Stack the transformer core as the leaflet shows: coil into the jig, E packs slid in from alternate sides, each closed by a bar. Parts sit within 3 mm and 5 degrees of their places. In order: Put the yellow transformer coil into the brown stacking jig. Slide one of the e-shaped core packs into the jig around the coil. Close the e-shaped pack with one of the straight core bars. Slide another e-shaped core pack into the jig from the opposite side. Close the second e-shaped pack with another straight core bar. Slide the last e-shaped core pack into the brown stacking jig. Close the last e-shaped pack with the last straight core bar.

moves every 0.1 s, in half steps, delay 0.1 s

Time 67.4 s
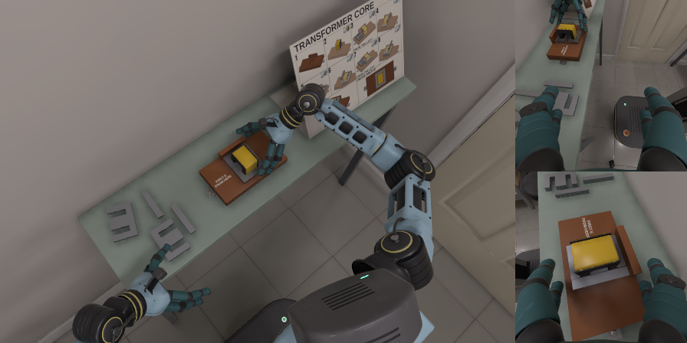C564 R518752386442577473457500591112t519432630i519569630m481566631r481434631e611723356 L475734297555564553570500428112t519566631i519434631m481434631r481566631e434706192

R474414440500502500500
R450422424501502498500
R427444413501504498500
R410460413501504498500
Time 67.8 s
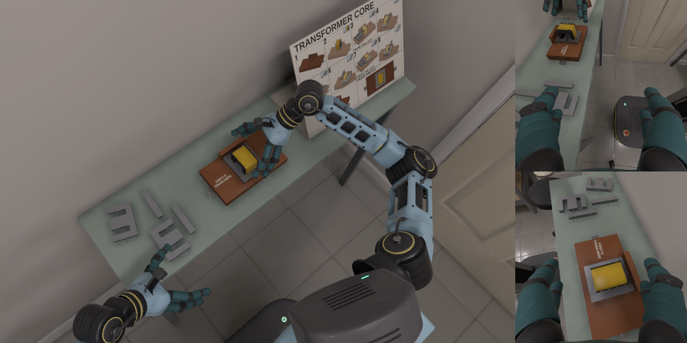C564 R512738376442577474459500591112t519434631i519566631m481567631r481434631e610720358 L475734297555564553570500428112t519566631i519434631m481434631r481566631e434706192

R398476415
R392484419501504498500
R388490424
R386492429501504498500
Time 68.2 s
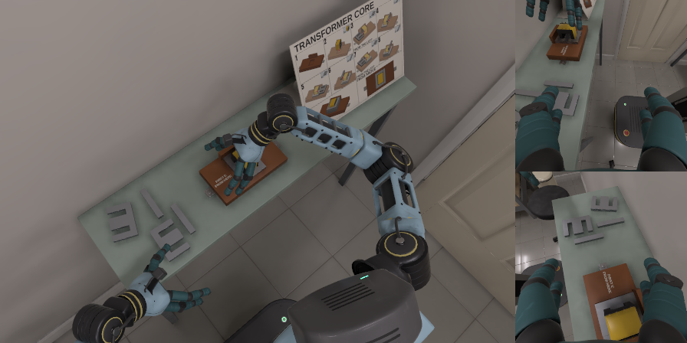C564 R495734362443578476461500592112t519434631i519566631m481567631r481434631e597721361 L475734297555564553570500428112t519566631i519434631m481434631r481566631e434707192

R382496434500504500500
R381500438500504500500
R379504441502504501500
R378508445503504499500
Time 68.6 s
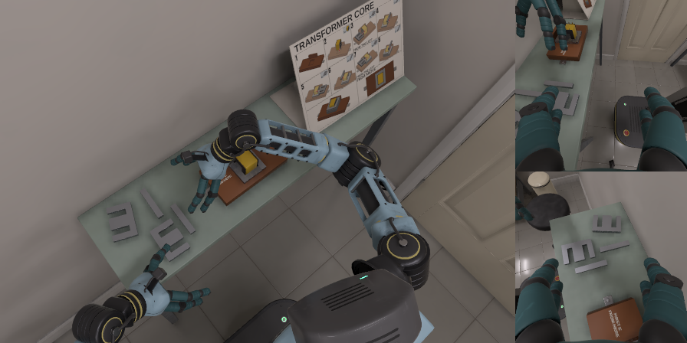C564 R474734351444579477463501593112t519434631i519566631m481567631r481434631e577721361 L475734297555564553570500428112t519566631i519434631m481434631r481566631e434706192

R376512449503506499500e382488462
R376518455e385486453
R377530464502504501500e391486444
R383542475502504501500
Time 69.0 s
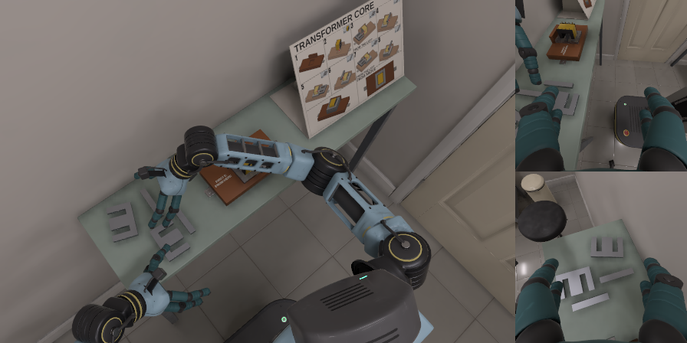C564 R452736342444580479465501594112t519434631i519566631m481567631r481434631e557719355 L475734297555564553570500428112t519566631i519434631m481434631r481566631e434707192

R404558486502506501500
R432568493
R460566499502504501500
R480556501
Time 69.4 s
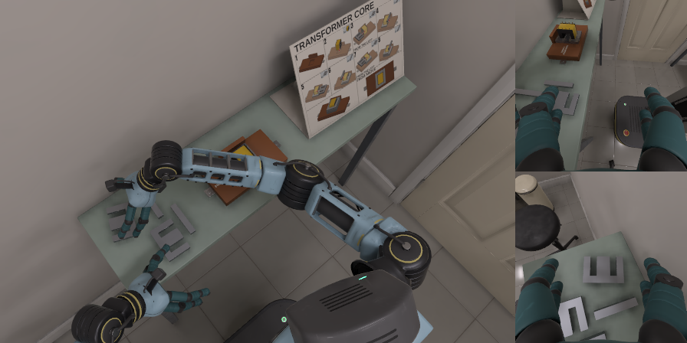C564 R435746339445581480467501594112t519434631i519566631m481567631r481434631e542716345 L475734297555564553570500428112t519566631i519434631m481434631r481566631e434707192

R495540502
R501526503
hold
R502506501
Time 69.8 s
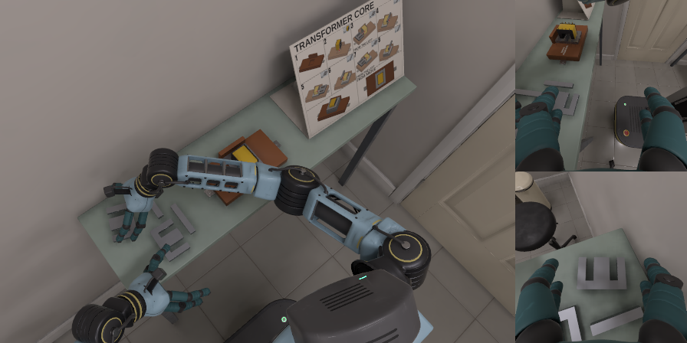C564 R434753339444581481468500595112t519434631i519566631m481567631r481434631e540718342 L475734297555564553570500428112t519566631i519434631m481434631r481566631e434707192

hold
hold
hold
R504520500t500501500i500498500m500498501r500501500
R504538500t500505502i500492503m500491503r500508503
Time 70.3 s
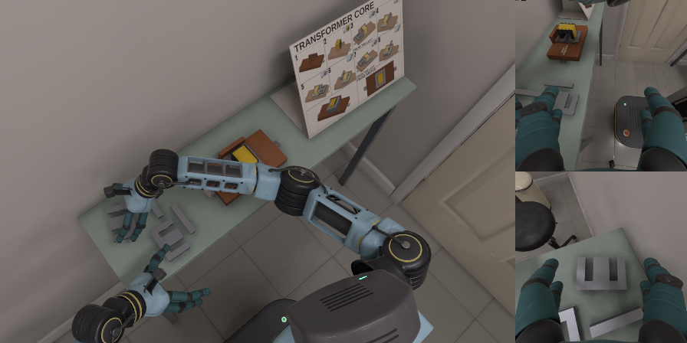C564 R433753339444581481468500595112t519434631i519566631m481567631r481434631e540719342 L475734297555564553570500428112t519566631i519434631m481434631r481566631e434707192

R504546500t500501500i500499500m500498500r500501500
R503538499t500506502i500491503m500490503r500510503
R503524499t500510503i500484504m500484504r500516504
R503516499t500499499i500502499m500503499r500498499
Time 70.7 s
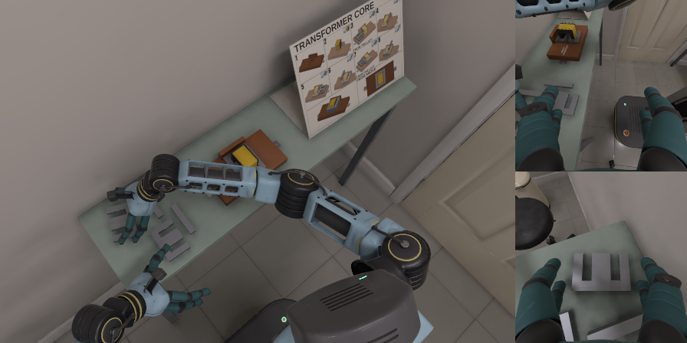C564 R434759340444581481468500595109t519437632i519562632m481562632r481438632e540721341 L475734297555564553570500428112t519566631i519434631m481434631r481566631e434707192

hold
Rm500511496r500490496
Rm500505498
hold
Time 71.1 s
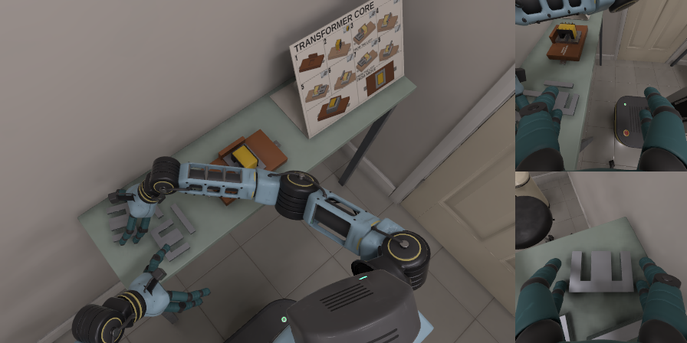C564 R433762339444581481468500595108t519437631i519562632m481563632r481438632e540722341 L475734297555564553570500428112t519566631i519434631m481434631r481566631e434707192

Rr500499500
hold
Rr500501501
Rt500506500i500495500m500494500r500507500
Rt500512500i500489500m500488500r500512500
Rt500512500i500489500m500488500r500511500
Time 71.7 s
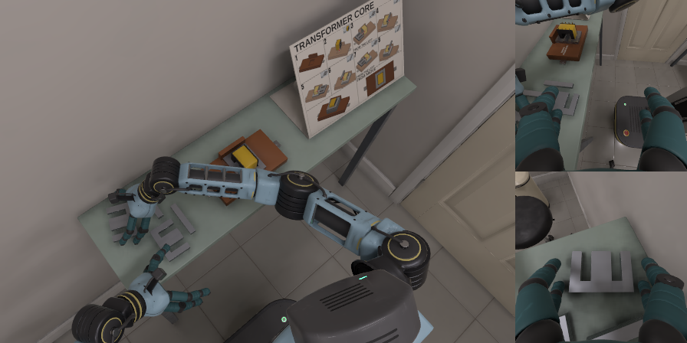C564 R433762339444581481468500595106t519439631i519562632m481562631r481438631e540722341 L475734297555564553570500428112t519566631i519434631m481434631r481566631e434707192

Rt500511500i500490500m500489500r500511500
Rt500511500i500490499m500498500
Rt500512500i500490499m500501500r500499500
Rt500511499i500489499
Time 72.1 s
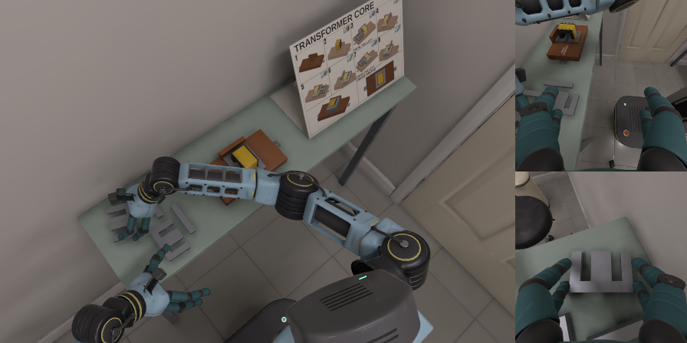C564 R433762339444581481468500595078t519454631i519549631m481555631r481446631e540722341 L475734297555564553570500428112t519566631i519434631m481434631r481566631e434707192

Rt500504500i500488500
Rt500505500i500494500
Ri500495500
Rt500508500i500491500m500487502r500512502
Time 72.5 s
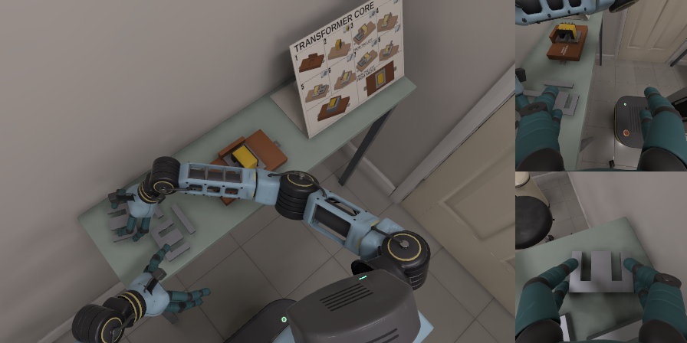C564 R433762339444581481468500595060t519462631i519538631m481556631r481444631e540722341 L475734297555564553570500428112t519566631i519434631m481434631r481566631e434707192

Rt500517496i500474495m500469500r500531500
Rt500502500i500497500m500496501r500503501
Rt500509498i500485497m500478501r500522501
Rt500514496i500479492m500461497r500539497
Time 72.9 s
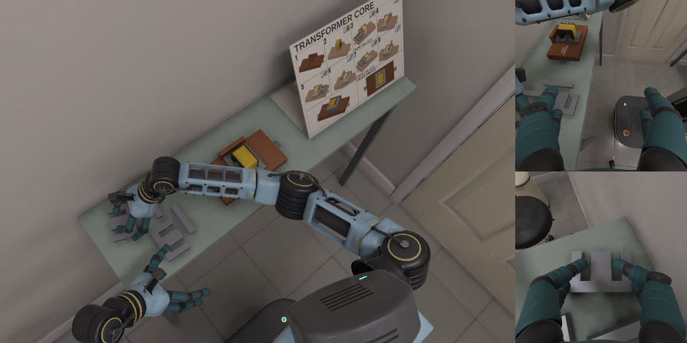C564 R433762339444581481468500595032t519474629i519523629m481553631r481446631e540722341 L475734297555564553570500428112t519566631i519434631m481434631r481566631e434707192

Rt500517495i500475491m500459497r500541497
Rt500487502i500517502m500481499r500519499
Ri500527507m500478499r500522499
Ri500528507m500475498r500526498
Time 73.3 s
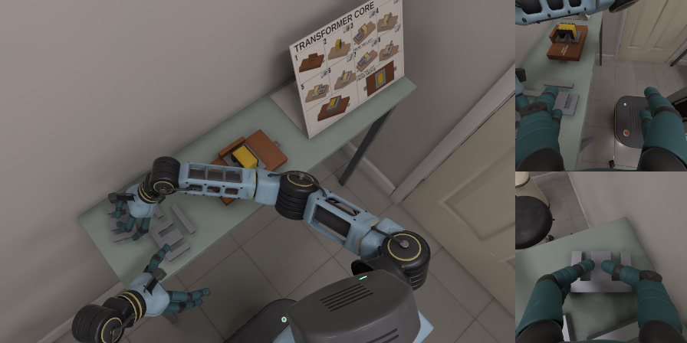C564 R433762339444581481468500595020t519478629i519515627m481553631r481447631e540722341 L475734297555564553570500428112t519566631i519434631m481434631r481566631e434707192

Ri500514502m500471498r500529498
Rm500468497r500532497
Rm500465496r500535496
Rm500462496r500538495
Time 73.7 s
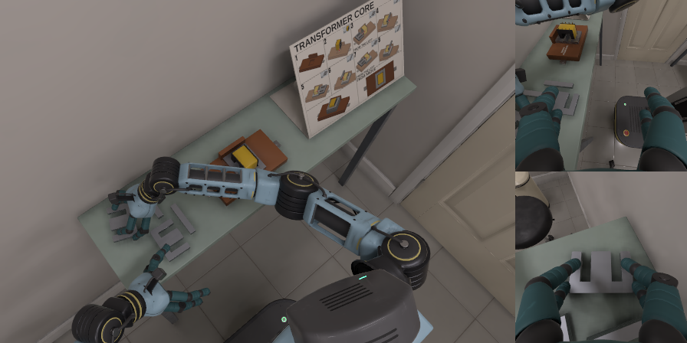C564 R433763339444581481468500595054t519465631i519535631m481553630r481447630e540722341 L475734297555564553570500428112t519566631i519434631m481434631r481566631e434707192

Rm500459495r500541494
R504492500m500456494r500544493
R504474500m500453492r500547492
R509450504m500451491r500550491
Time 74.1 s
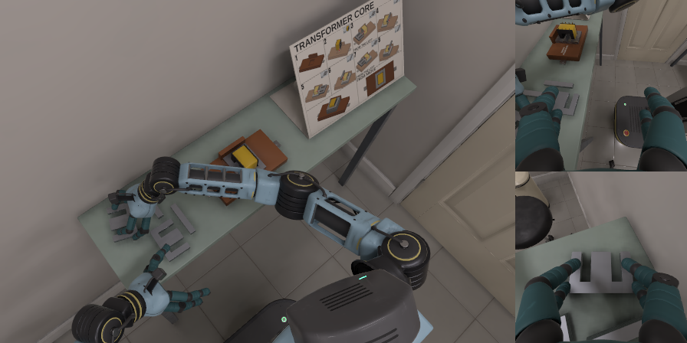C564 R433762339444581481468500595054t519465631i519536631m481553630r481447630e540722341 L475734297555564553570500428112t519566631i519434631m481434631r481566631e434707192

R518424509m500449490r500552490
R536412518500496500500m500447489r500554489
R564416534500492500500m500445489r500556489e543488543
R590430550500490500500m500444488r500557488
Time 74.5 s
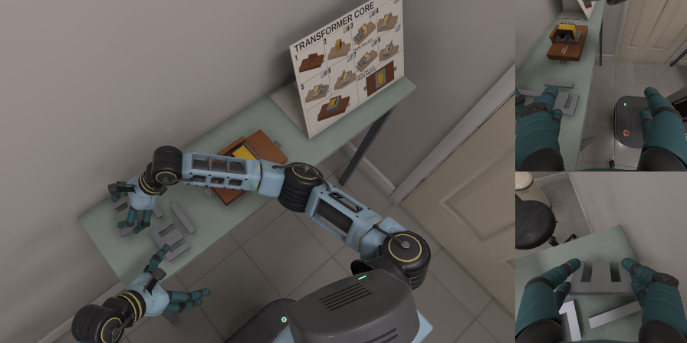C564 R437750341444581481467500594054t519465631i519536631m481552630r481447630e542719344 L475734297555564553570500428112t519566631i519434631m481434631r481566631e434707192

R609452562500488500500
R617468568500486500500r500556488
R619480569498486499500
R621482569498486499500
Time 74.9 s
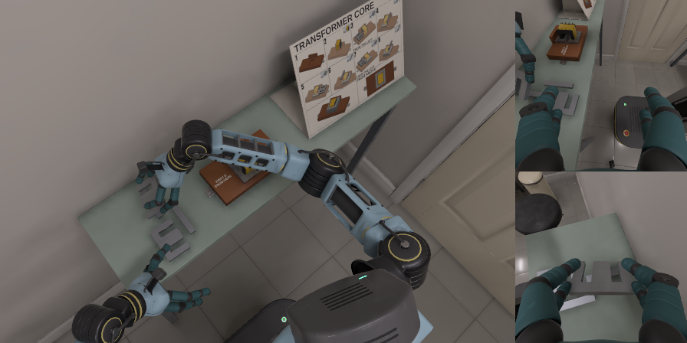C564 R455742352446581477460499592054t519465631i519536631m481553630r481448630e555719354 L475734297555564553570500428112t519566631i519434631m481434631r481566631e434707192

R621482569500486500500
R622482567501486498500
R622482567501486498500
R622482567499486497500
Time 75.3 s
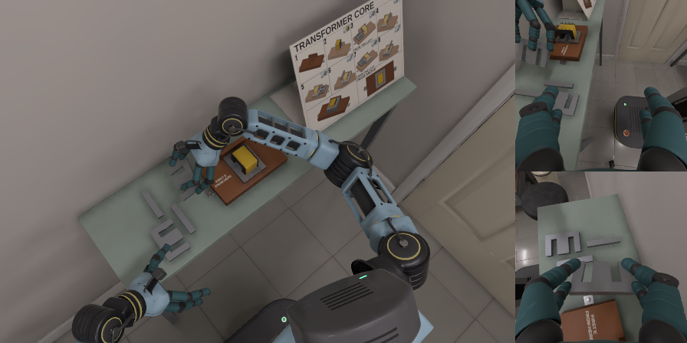C564 R473740362447581473454499589054t519465631i519536631m481553630r481448630e572720360 L475734297555564553570500428112t519566631i519434631m481434631r481566631e434706192

R621484569498486499500
R619482569500488500500
R619484569500488500500e566492502
R619482569500488500500
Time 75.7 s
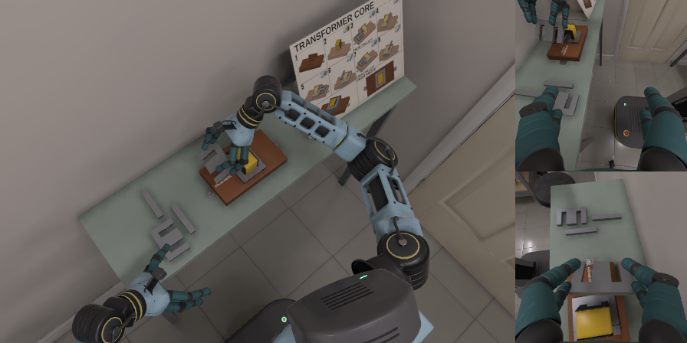C564 R496737375450581469447499585054t519465631i519536631m481553630r481448630e587719362 L475734297555564553570500428112t519566631i519434631m481434631r481566631e434707192

R621486569501486498500
R616492565501486498500
R606504559501488498500
R585520546498490499500
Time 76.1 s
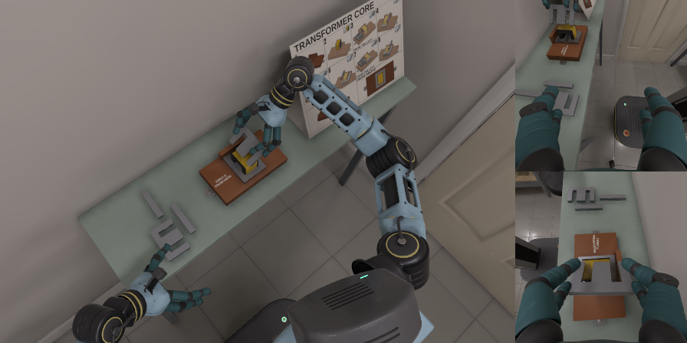C564 R516735387453581465440500580054t519465631i519536631m481553630r481448630e598717362 L475734297555564553570500428112t519566631i519434631m481434631r481566631e434706192

R558534532
R532540517500496500500
R515532506
R506520500
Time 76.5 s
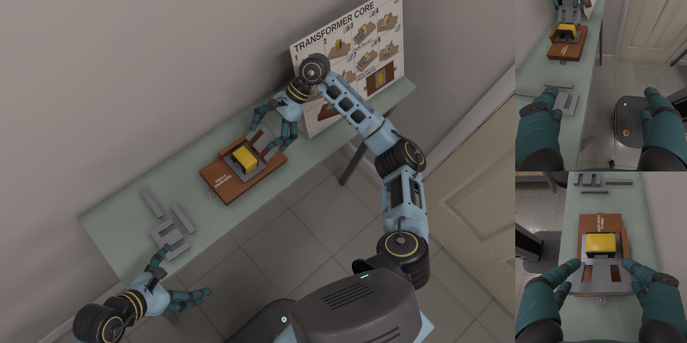C564 R525741392454581463437500578054t519465631i519536631m481553630r481448630e603717361 L475734297555564553570500428112t519566631i519434631m481434631r481566631e434706192

R503508499
hold
hold
hold
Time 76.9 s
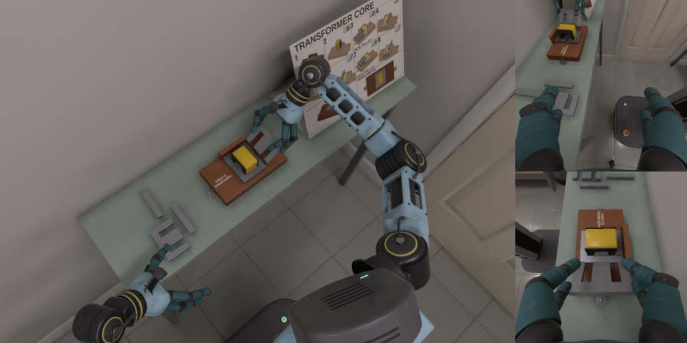C564 R526743393454581463437500578054t519465631i519536631m481553630r481448630e604718360 L475734297555564553570500428112t519566631i519434631m481434631r481566631e434706192

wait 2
Rt500486500i500513500
Rt500485502i500509501
Rt500480499i500515499
Rt500476495i500517497
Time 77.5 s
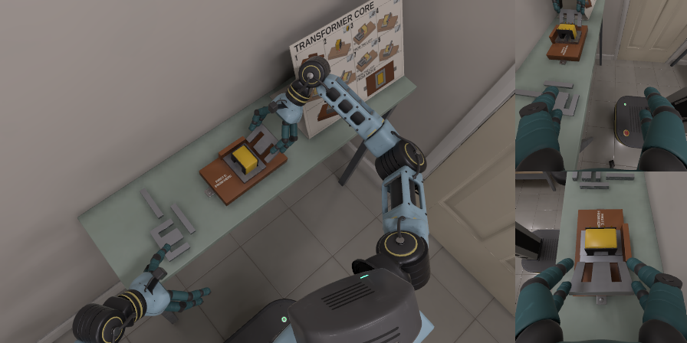C564 R525743393454581463437500578075t519452632i519544632m481553630r481448630e604718361 L475734297555564553570500428112t519566631i519434631m481434631r481566631e434706192

Rt500474492i500517497
Rt500479493i500516496
Rt500484494i500514496
Rt500488494i500512496
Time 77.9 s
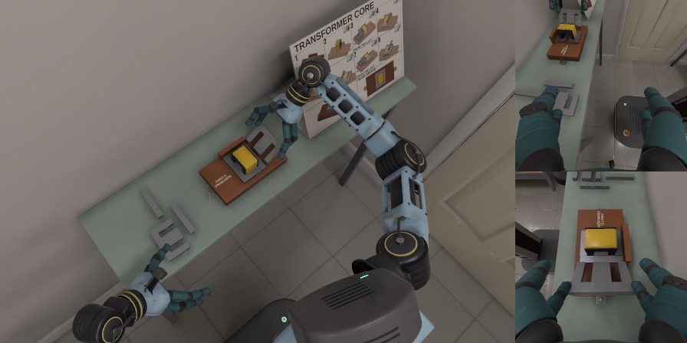C564 R525743393454581463437500578112t519425625i519562628m481553630r481448630e604718361 L475734297555564553570500428112t519566631i519434631m481434631r481566631e434706192

Rt500489494i500509497
Rt500490494i500507498
hold
hold
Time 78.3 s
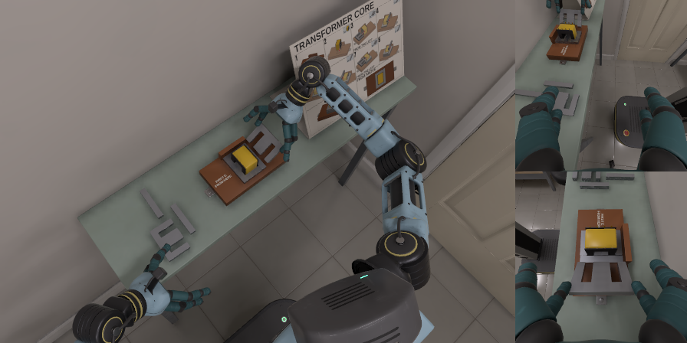C564 R525743393454581463437500578112t519411617i519573625m481553630r481448630e604718361 L475734297555564553570500428112t519566631i519434631m481434631r481566631e434706192

hold
hold
R501494496
hold
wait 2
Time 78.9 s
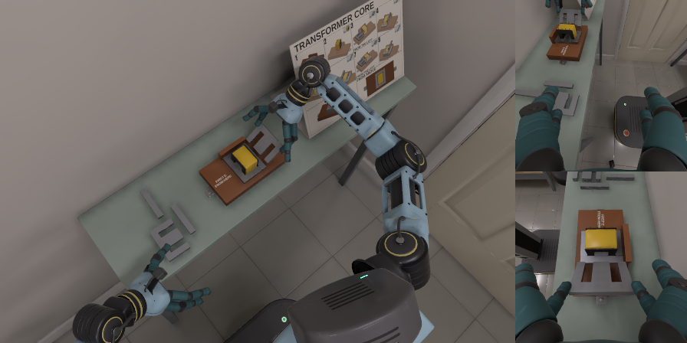C564 R525743392454581463437500578112t519409616i519574625m481553630r481448630e604717360 L475734297555564553570500428112t519566631i519434631m481434631r481566631e434706192

hold
R488500487500498500500
R477504476
R484518481
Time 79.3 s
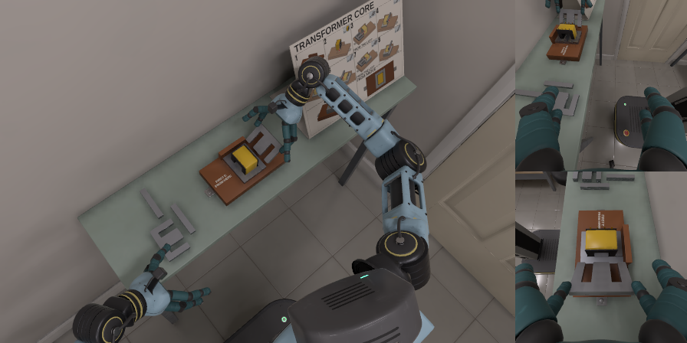C564 R525743392454581463437500578112t519409616i519574625m481553630r481448630e604718360 L475734297555564553570500428112t519566631i519434631m481434631r481566631e434706192

R500530496
R512538507
R513540510
R509534506
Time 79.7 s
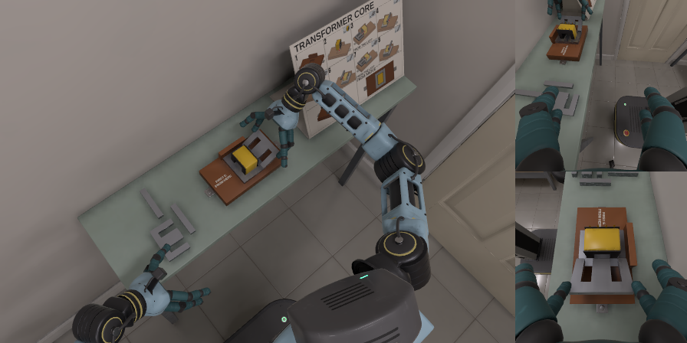C564 R524749391455581462436500577112t519409616i519574625m481553630r481448630e604719360 L475734297555564553570500428112t519566631i519434631m481434631r481566631e434706192

R504526501
hold
hold
hold
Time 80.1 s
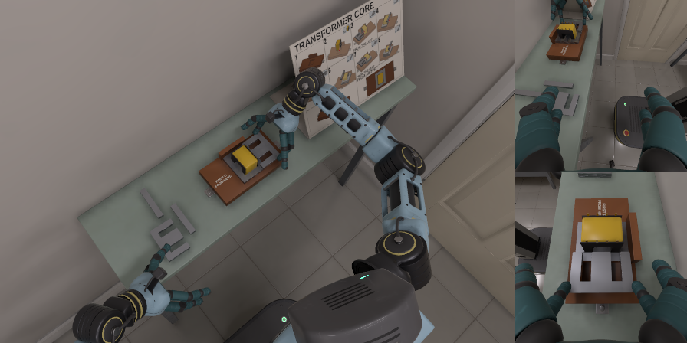C564 R525753391454581462436500577112t519409616i519574625m481553630r481448630e604721359 L475734297555564553570500428112t519566631i519434631m481434631r481566631e434706192

hold
R499500497
R495502496
R492504493501500498500
R490502492
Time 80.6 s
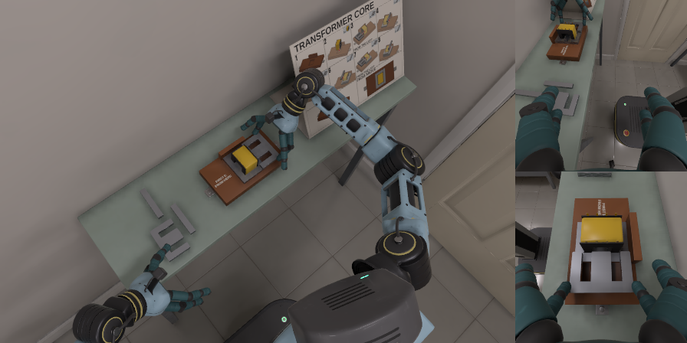C564 R524754391455581462436500577112t519409616i519574625m481553630r481448630e604721359 L475734297555564553570500428112t519566631i519434631m481434631r481566631e434706192

R491498490
R493498491
R493498491
R491498490
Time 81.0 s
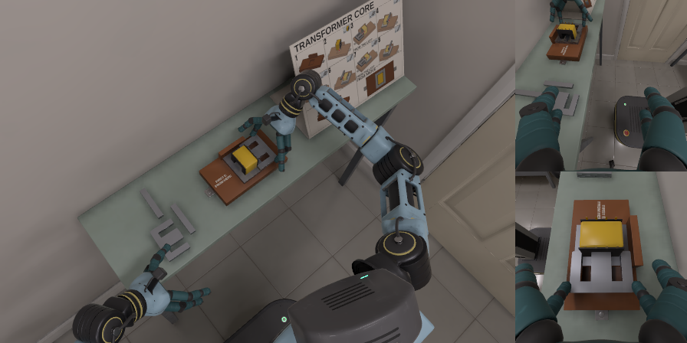C564 R523754390455581463436500577112t519409616i519574625m481553630r481448630e603721359 L475734297555564553570500428112t519566631i519434631m481434631r481566631e434707192

R491498490
R491498490
R491498490
R491498490
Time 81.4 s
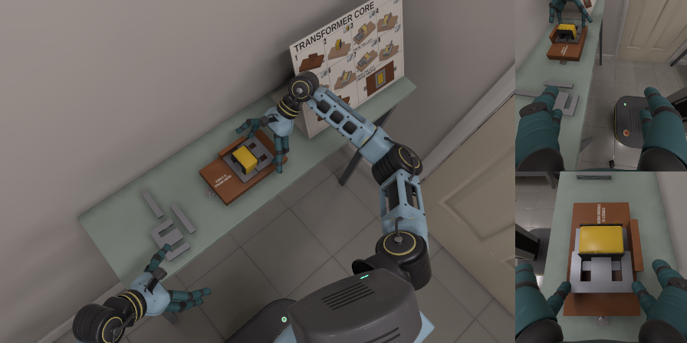C564 R521754389455581463436500577112t519409616i519574625m481553630r481448630e603722359 L475734297555564553570500428112t519566631i519434631m481434631r481566631e434707192

R491498490
R491498490
R493498491
hold
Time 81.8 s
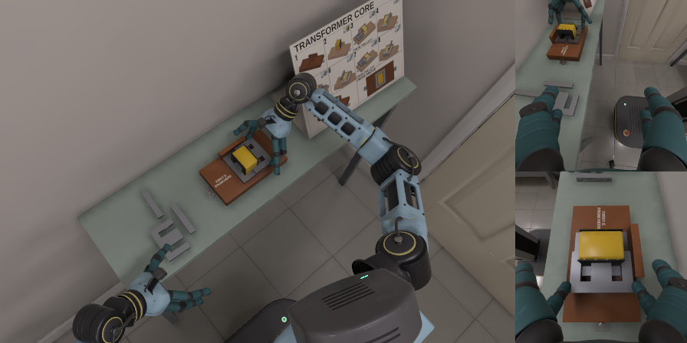C564 R519754387455581463436500577112t519409616i519574625m481553630r481448630e602722359 L475734297555564553570500428112t519566631i519434631m481434631r481566631e434707192

hold
hold
Rt500499499i500506498m500468500r500532500
Rm500502502r500498502
Ri500506498m500500502r500500502
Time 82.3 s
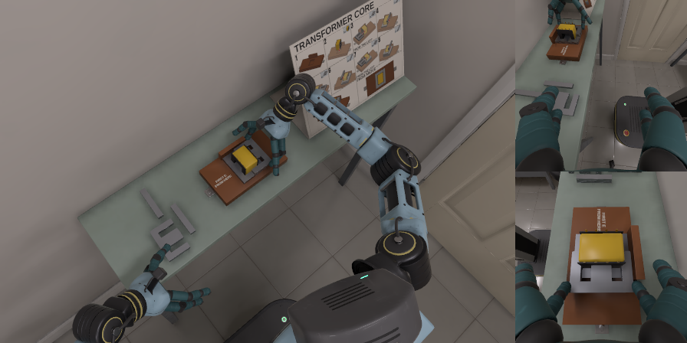C564 R519754387455581463436500577112t519409616i519577624m481553630r481447630e602722359 L475734297555564553570500428112t519566631i519434631m481434631r481566631e434706192

Ri500506497r500500502
Ri500506497m500501502r500498502
Ri500506497m500503501r500496501
Ri500506496m500505500r500493499
